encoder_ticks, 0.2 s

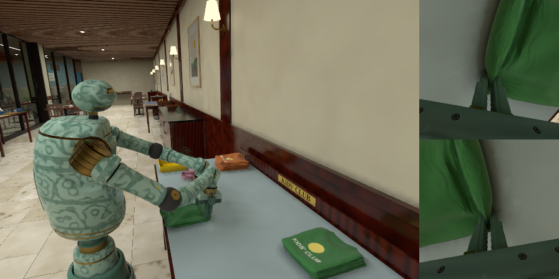R joints 56 6 -50 63 85 -123 -7, 524 -84 19, -11 1 -99, 99 -2 -11, 7. L joints 70 9 -79 60 101 -104 -5, 521 60 19, -12 0 -99, -99 -5 12, 7. Torso joints 324. Base. Camera 168 -1108 659, 34 91 -23, 94 -35 -3
2682,2121,1476,2764,3019,653,1970,7,2841,2149,1148,2730,3195,869,1996,7,324,0,0,2048

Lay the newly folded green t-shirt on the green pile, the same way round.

2681,2120,1475,2758,3016,657,1965,6,2838,2148,1147,2725,3192,871,1992,4,323,0,0,2048
